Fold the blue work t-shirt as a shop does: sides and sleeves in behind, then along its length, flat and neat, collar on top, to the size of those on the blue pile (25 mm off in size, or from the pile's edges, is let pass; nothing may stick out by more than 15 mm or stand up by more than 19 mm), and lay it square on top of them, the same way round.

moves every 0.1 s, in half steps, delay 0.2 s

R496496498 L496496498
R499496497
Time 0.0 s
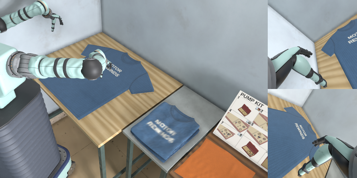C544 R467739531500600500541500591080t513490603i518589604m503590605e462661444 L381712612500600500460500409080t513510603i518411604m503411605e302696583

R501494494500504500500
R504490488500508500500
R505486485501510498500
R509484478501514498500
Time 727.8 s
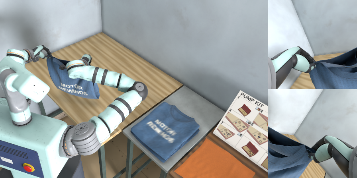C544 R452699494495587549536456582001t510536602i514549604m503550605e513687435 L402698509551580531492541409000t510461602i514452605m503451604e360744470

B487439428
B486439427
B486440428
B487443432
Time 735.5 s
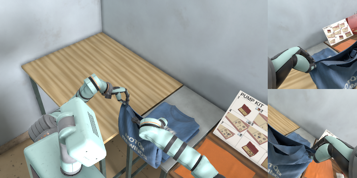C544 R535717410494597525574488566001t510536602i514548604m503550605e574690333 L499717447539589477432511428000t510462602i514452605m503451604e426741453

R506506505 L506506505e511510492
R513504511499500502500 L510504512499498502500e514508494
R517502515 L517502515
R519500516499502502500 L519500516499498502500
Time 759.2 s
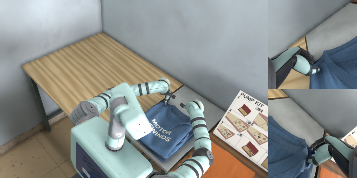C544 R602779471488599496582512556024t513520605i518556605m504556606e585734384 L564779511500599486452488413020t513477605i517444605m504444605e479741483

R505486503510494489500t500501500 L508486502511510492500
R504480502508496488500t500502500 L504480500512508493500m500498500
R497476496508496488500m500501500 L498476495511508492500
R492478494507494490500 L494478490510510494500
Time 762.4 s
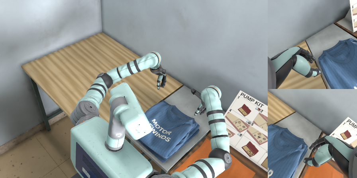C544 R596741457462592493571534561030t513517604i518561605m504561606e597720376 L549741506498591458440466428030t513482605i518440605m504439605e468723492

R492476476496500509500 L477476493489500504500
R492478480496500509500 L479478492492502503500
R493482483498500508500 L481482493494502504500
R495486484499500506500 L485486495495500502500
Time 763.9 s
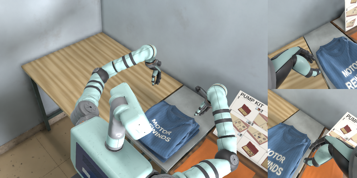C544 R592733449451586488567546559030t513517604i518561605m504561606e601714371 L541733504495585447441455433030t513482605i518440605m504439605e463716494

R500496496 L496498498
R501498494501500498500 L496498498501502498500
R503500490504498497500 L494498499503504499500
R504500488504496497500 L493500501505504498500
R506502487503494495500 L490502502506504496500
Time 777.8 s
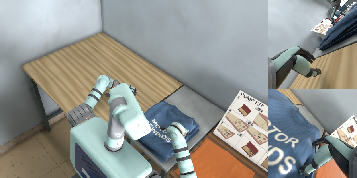C544 R576778441500600501572499569079t513493603i518579607m503590605e575767359 L509778522553585498415553502030t513482605i518440605m504439605e435770462

R502456501496502503500t500498501
R507454504495500506500t499496501i500509499e500484531
R516456508492500507500i500513498e517468533
R523460511491500509500i500512498e524460532
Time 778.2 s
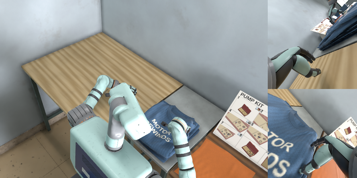C544 R577770442498600498572503569079t513491603i518577607m503589605e574765365 L509778522553585498415553502030t513482605i518440605m504439605e435770462

R527466513491500509500i500507498e524460528
R525472512494500508500e525462521
R518480509497500505500e525470512
R512488504498500504500e520478505
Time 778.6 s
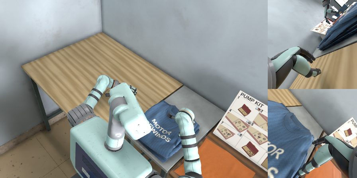C544 R581763445492599492572512568080t513490603i518588605m503589605e578759370 L509778522553585498415553502030t513482605i518440605m504439605e435770462

R505494498
hold
hold
hold
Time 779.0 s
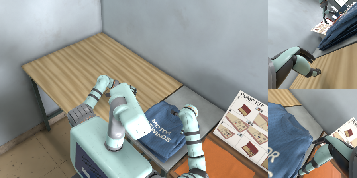C544 R584762446489599490572515568080t513490603i518589604m503589605e582754372 L509778522553585498415553502030t513482605i518440605m504439605e435770462

hold
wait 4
Rt500508501i500496501m500496500 L502494496t500495500i500504500m500504500e509502500
R501496498t500513501i500491501m500490500 L504490495499498502500t500494500i500505500m500505500e509502500
R503494499t500515501i500488501m500488500 L507482495500496504500t500494500i500505500m500505500
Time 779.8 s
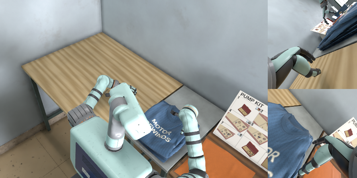C544 R584762446489599490572514568080t513491604i518588605m503589605e582754371 L509778522553585498415553502029t513482605i517440605m504440605e436770462

R504494502t500512500m500488500 L508476493501494507500i500502500m500501500
R505494503501500498500t500512500i500491499m500488500 L513468491500492509500t500489497i500507498m500503499
R507494504t500513500i500490500m500488500 L517464488499492511500t500498499i500502499m500501499
R508492506t500514500i500489500m500488500 L522460486501490512500t501490497i500507498m500505499
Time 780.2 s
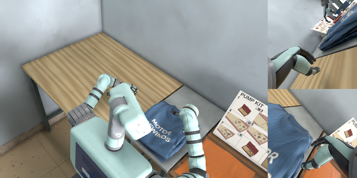C544 R584761447490599491572514568054t513507605i518575606m503574605e582753372 L511774521548588501412548498017t513475604i517445605m504444605e435769463

R508490506t500512500i500488500m500488500 L526458484500488513500t500504501i500498501m500501500
R508492506501498498500t500509500i500488500m500488500 L530460484499488515500t500498500i500501500
R509494509t500503500i500489500m500493500 L535464484498486517500t499506502i500497502m500499501
R510494512t500503500i500494500m500495500 L538468481497484516500i500498501e524482528
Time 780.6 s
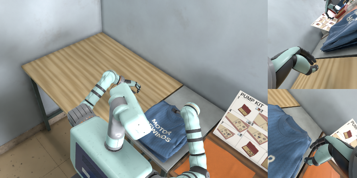C544 R586760449490599491572514568029t513521605i518563606m503561605e582752373 L515767519540592504409540491010t513470603i518449604m504447604e434766466

R510492512503500499500t500502499i500498499m500499500 L545472477497482516500e532482525
R508494511503498499500t501511497i500494498m500496499 L550474476497480516500e538478527
R508496511t500501500i500497500m500499500 L553476475496480518500e546476529
R509496513501498498500t501508498i500493499m500497499 L557480475494482517500
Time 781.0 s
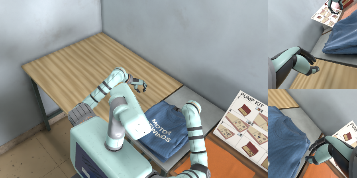C544 R589759452491599491571513569016t513526604i518554605m503555605e583749375 L526760514525597506406525476016t513475605i518446606m504446605e441760474

R508496515t499496502i500502501m500500501 L559482475494482517500
R507498512503498499500t500497501 L554486476494480517500
R507498512t499495501 L553490475495480515500
R507498512 L549494477496482513500
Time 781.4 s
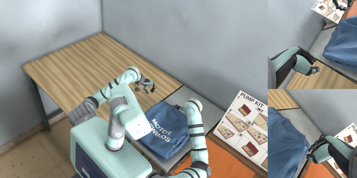C544 R591759456492599491570512570011t513529604i518551605m503553605e583747377 L537758510512599504408512463016t513475605i518446606m504446605e450756479

R506498510501498498500 L544498479494484513500
R505498509 L541502480492484512500
R505498509 L538504481495484511500e555492493
R505498509 L532506485496488509500
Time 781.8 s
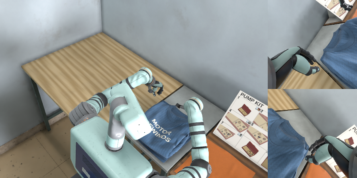C544 R592760459493599492569511571016t513525604i518554605m503554606e584745378 L548758505499600499414499449016t513475605i518446606m504446605e465750482

R503500508503498499500 L528506485496490507500
R502500505 L522504486497490505500
R501498503 L516502490497492505500
R500498500 L510500494
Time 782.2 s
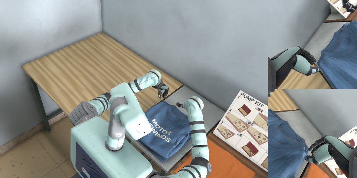C544 R593760461493599492569510572016t513525604i518554605m503554606e583744379 L554760502493600496419492442016t513475605i518446606m504446605e473749481

R500498500 L504500495499498502500
L502500496
hold
hold
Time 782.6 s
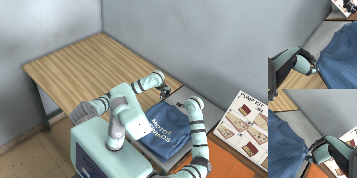C544 R594761462493600493569510572016t513525604i518554605m503554606e583743380 L556761502491599494421489440016t513475605i518446606m504446605e476748480

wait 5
R499498497 L499498497501500498500
R496502498 L501502498
R493508501503500499500 L500510500502498496500
R492514503504500497500 L502516501502498496500
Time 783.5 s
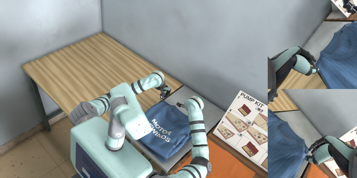C544 R594761462493600493569510572016t513525604i518554605m503554606e583744380 L557761502492600494421490440016t513475605i518446606m504446605e476748480

R490518502504502495500 L502520501504498495500
R492522503504502495500 L503524499505498494500
R493524501504500495500 L501526498504500493500
R496526498504500495500 L501526498503500495500
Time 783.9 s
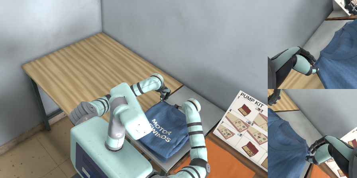C544 R592765463496600495570506572016t513525604i518554605m503554606e582746379 L557766502495600496422494438016t513475605i518446606m504446605e475750479

R499526497504502497500 L498528499504498495500
R499526497504502497500 L499526497
R499522497504500497500 L499522497502500496500
R497516496 L499516497
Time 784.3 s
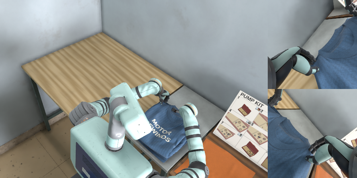C544 R591773464499600498570502571016t513525604i518554605m503554606e581750376 L558773503499600499422499437016t513475605i518446606m504446605e471755476

R497510496 L499510497
R499506497501500498500 L499506497
L498502499503500499500
hold
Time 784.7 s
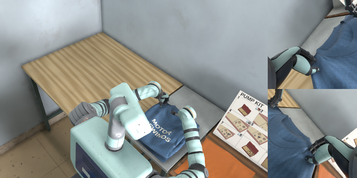C544 R591776464500600499570501571016t513525604i518554605m503554606e581751375 L558777502500600499422500438016t512475605i518446606m504446605e470757476

L499496497
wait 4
L499498497
hold
R499496497
hold
L499498497
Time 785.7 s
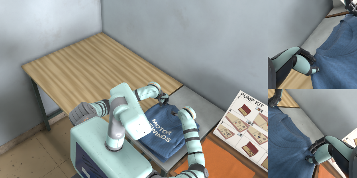C544 R591776464500600499570500571016t513525604i518554605m503554606e581751375 L558777502501600500422501438016t513475605i518446606m504446605e470757475

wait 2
Lt501500499
Rt500499501 L500498500
hold
R499496497 L499498497
Rt501500500
hold
Lt500500501
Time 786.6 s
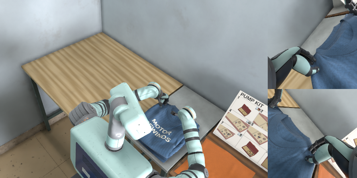C544 R591776464500600499570500571016t513525605i518554605m503554606e581751375 L558778503501600500422501438016t513475604i518446606m504446605e470757475

hold
Lt499500501
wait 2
R499500497 L499500497
R499504497t500500499 L499502497
R499506497 L499504497
R499508497t499500499 L499504497t500499500
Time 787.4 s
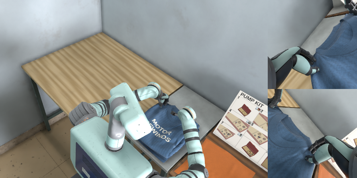C544 R591776464500600499570500571016t513525605i518554605m503554606e581751375 L558778502501600500422501438016t512475605i518446606m504446605e469757475

R499508497 L498504499
R500506500 L500506500
R500508500 L501508498
R501508498t500499501 L501508498
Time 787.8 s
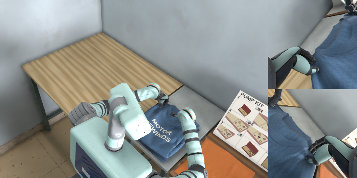C544 R591778464500600499570500571016t513525604i518554605m503554606e581752375 L558779502501600500422501438016t512475605i518446606m504446605e469758475

R501506498m500500499 L500510500
hold
hold
L500508500
Lt501500500
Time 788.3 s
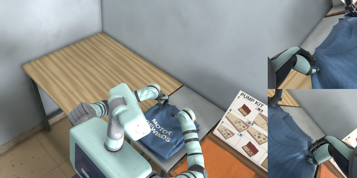C544 R591779464500600500570500571015t513526604i518554605m503554605e581752375 L558779502501600500422501438016t512475605i518446606m504446605e470758475

Rt499498501
Lt501500499i500501499
Ri500499500
hold
Rm500499501 Lt501500500i501500500
R501506498 Lt501497500i500501500m500502500
Rt500497501 Lt501491498i500505499m500504499
R501504498t500497500 L501504498t502485496i499509497m500505498
R501502498i500501500 L501502498m500505498
R501500498 Lt501491498i500505499m500503499
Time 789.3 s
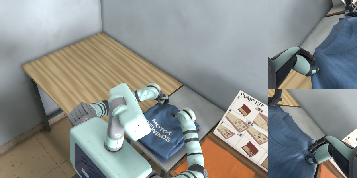C544 R591778464500600500570500571015t513525605i518553605m503553606e581752375 L558779502501600500422501438009t513471603i518450604m504449605e470758475

L498498499t500499500i500500501m500501500
Rm501501500 L498498499t499503501i500498501
R499500497i500501500 Lt499504502i500498501m500500501
Lt499504502i500497501
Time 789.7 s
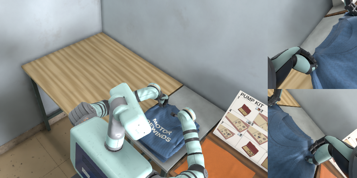C544 R591778464500600499570500571016t513524604i518553605m503553606e581752375 L558779503501600500422501438000t514465602i517454603m504451604e469758475

R501500498t499499501 L501500498t499505502
R503500499 L502502501
R505500498m499501499 L502502501i500498501
R509500500 L504500502
R511502501t499500500 L505502504t499504501
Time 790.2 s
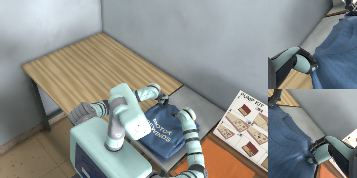C544 R592778464500600499570500571017t513524605i518554605m504554605e581752375 L558779503501600500422501438003t514468603i517452604m504452604e470757475

R511502501t499501499 L505502504
R509500500m500500501 L505500504
R508500502t499503499 L505502504
R508500502 L505502504
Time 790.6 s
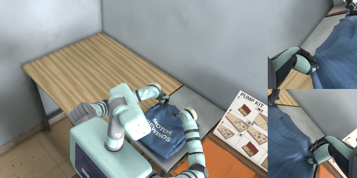C544 R594778464500600499570501571018t513523605i518554605m503554605e581751375 L559779504501600500422501438008t514471604i517451605m504452604e471757475

Rt500503499 Li500499500
R503502499t500503499 L502500501
hold
hold
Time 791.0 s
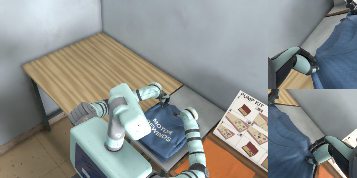C544 R595778465500600499570500571016t512525604i518554605m503554605e582750375 L560779505501600500422501438010t514474604i517450605m504452605e472756475

hold
Rt501501500 Lm500499501
R500496500 L500498500
R500490500 L500494500
R499482497502500501500 L500486500t499499500
R499470497 L499472497500500500500
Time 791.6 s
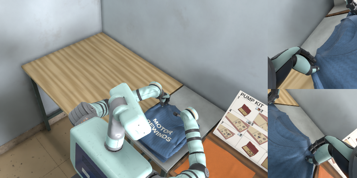C544 R595778465500600499570500571016t513525604i518554605m503554605e582750375 L560779505501600500422501438010t514473604i517450605m504451605e472756475

R499464497 L498466495499502502500
R497464496500498500500t500499500 L498468495499504502500t499502500i500497501m500496500
R496468498500492500500 L500472496500508500500
R496478498500488500500 L500480496500512500500m500496500
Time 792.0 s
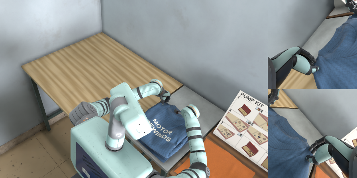C544 R595772465500600500570500571015t513526604i518554605m503554605e582749376 L560774505500600500421500438010t513473604i517450605m504451605e473755476

Lt500501500
hold
R499496497 L499496497
hold
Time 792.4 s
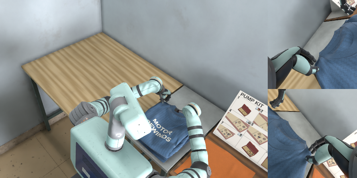C544 R595769465500600500566500575016t513525604i518554605m503554605e583748376 L560771504500600500418500443015t513475604i517447606m503446606e473753478

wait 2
R499498497
Rt500499500i500501500m500501500
R499496497500498500500t500497500i500503500m500503500 Lt500503500i500496500m500497500
R499496497500496500500t500499500i500501500m500501500 L500496496500504500500t500501500i500499500m500499500
R496494498500494500500t500494500i500505500m500506500 L501492494500508500500t500506500i500495500m500495500
R496492500500490500500t500498500i500502500m500502500 L502490492500510500500t500503500i500497500m500498500
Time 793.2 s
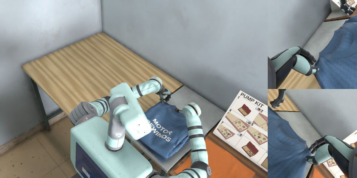C544 R595769465500600500565500576018t513524604i518555605m503555605e583748376 L560771504500600500418500443016t513475604i517446606m503446606e473753478

R495492502500484500500t500494500i500506500m500506500 L503490490499514502500t500506500i500495500m500495500
R493492501497480501500t500497500i500503500m500503500 L504488488499518502500i500496500m500496500
R492490503497476501500t500494500i500506500m500506500 L504488487499522502500t500505500i500496500m500495500
R489490504499474502500 L505488485499524502500t500504500i500495500m500495500
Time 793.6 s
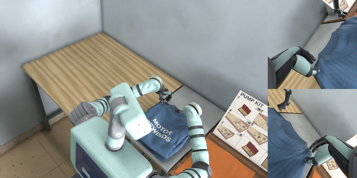C544 R594768465500600500559501581026t513520604i518559605m503559605e584747376 L560770503499600499413499450025t513479604i517442606m503442606e473752478

R489492504499472502500t500495500i500505500m500505500 L506490483499526502500t500504500
R489494504497470501500t500497500 L507492481499528502500t500504500i500496500m500496500
R488496505497470501500t500495500i500504500m500504500 L507494481499528502500t500504500i500496500m500497500
R488498507499470502500t500498500i500502500 L507496481501528503500m500496500
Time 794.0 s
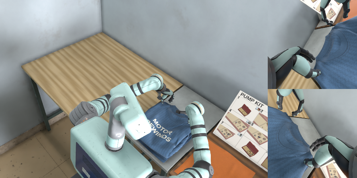C544 R592767467499600497539503592038t512514604i518565605m503565605e586745376 L562768500497600499405497469036t512485604i517436606m503436606e474750479

R486500506499470502500t500495500i500505500m500504500 L507498481501528503500t500504500i500496499m500496499
R487502505500472500500t500494500i500506500m500506500 L507500481500526500500t500508500i500493499m500493499
R488502505500474500500 L507500481500524500500i500494500
R488504505500476500500 L506500483499522502500m500496500
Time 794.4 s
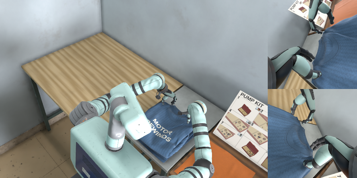C544 R589767469499600496519504598045t512511604i518568605m503569605e586743377 L564768496495600500401495488043t512488604i517432606m503432605e476749480

R489504504500480500500 L504502487499518502500
R490502502500484500500 L504502488500514500500
R493502501500488500500 L503500490500510500500
R496500500500492500500 L502498492500508500500
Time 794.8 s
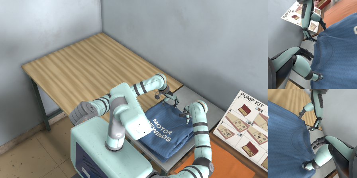C544 R587769470500600495501505600055t512506604i518573605m503574605e585743378 L565769493495600500400495505056t512495604i518426606m503426605e478748479

R496498498
hold
hold
hold
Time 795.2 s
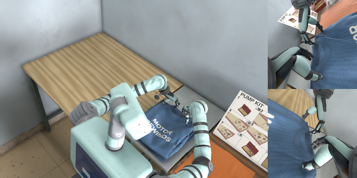C544 R586769471501600495494505600055t512506604i518573605m503574605e585742379 L566769492495600501401495511056t512495604i518426606m503426605e479748479

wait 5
R499498497 L499500497
R499502497 L499502497
R499508497 L497506496
R499512497 L497512496
R497514496 L499516497
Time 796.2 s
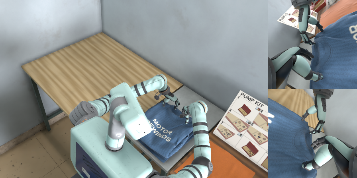C544 R586770471501600495494505600055t512506604i518573605m503574605e585743379 L566770492495600501401495511056t512495604i518426606m503426605e479748479

R497518496 L499518497
R497520496498498499500 L497518496
R497518496 L497518496
R499514497 L497516496
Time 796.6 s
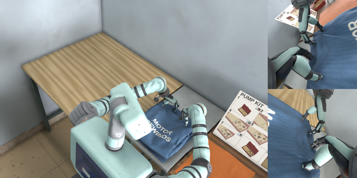C544 R586775471501600494494506600055t512506604i518573605m503574605e583745378 L566775492495600501401495511056t512495604i518426606m503426605e478751477

R499512497 L499512497
R499508497 L499508497
R499504497t501499501 L499504497
hold
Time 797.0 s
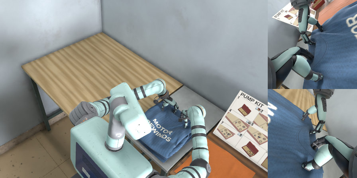C544 R586779470501600494493506600055t512506604i518573605m503574605e583746378 L565779492495600501401495511056t512495604i518426606m503426605e477752476

L498498499
Lt501499500
hold
Rt500501500i500498500m500499500
R499500497t500506500i500495500m500497500
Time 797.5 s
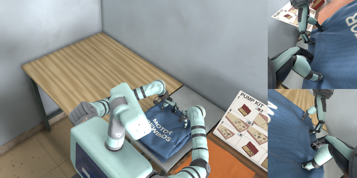C544 R586779471501600494493506600054t513506605i518573605m503573605e583746378 L565779492495600501401495511056t513495604i518426606m503426605e477752476

Rt501510499i500492500m500496499 L499498497
Rm500496499
Rt501507500m500496500 L499500497
Rt500505500i500497500m500496500
R498500499t500503500
hold
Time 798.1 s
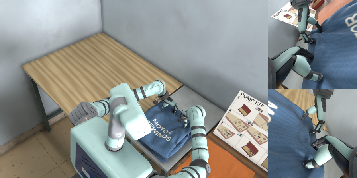C544 R586779470501600494493506600044t513511604i518566605m503569605e583746378 L565779492495600501401495511056t513495604i518426606m503426605e477753476

Rt500502500m500498500 L499500497
hold
Lt501499501
hold
Rt501502500
R499500497
